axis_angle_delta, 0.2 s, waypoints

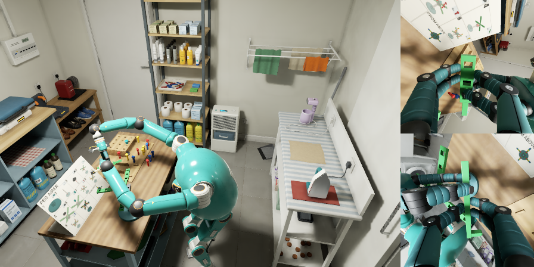R 547 -220 1107, -17 54 -83, 24 -79 -56, 5, tips 0 -11 145, 12 11 147, -12 11 147. L 581 -199 1104, 23 -76 -62, 18 -59 79, 22, tips 0 20 145, 12 -19 147, -12 -19 147. Base. Camera 322 1119 2201, -23 -78 -58, -96 29 -2

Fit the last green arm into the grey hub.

right position: 0.0 0.0 0.0; gripper: 0.6; thumb: 0.0 -0.2 0.0; index: 0.0 0.2 0.0; middle: 0.0 0.2 0.0
left position: 0.0 0.0 0.0; gripper: 0.4; thumb: 0.0 -2.1 -0.9; index: 0.0 1.5 -0.6; middle: 0.0 1.5 -0.6
base: 0.0 0.0 0.0
